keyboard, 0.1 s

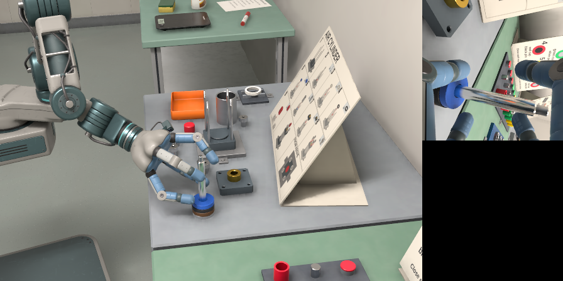R -51 679 1002, 84 38 -39, -6 -65 -75, 77, tips 0 -48 158, 48 0 157, 0 48 158, -48 0 157. Base. Camera 767, -2 51 86, 100 4 0

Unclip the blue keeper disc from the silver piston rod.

> f1 k1 l3 z5 thumb 0 -1 0 index 1 0 0 middle 0 1 0 ring -1 0 0
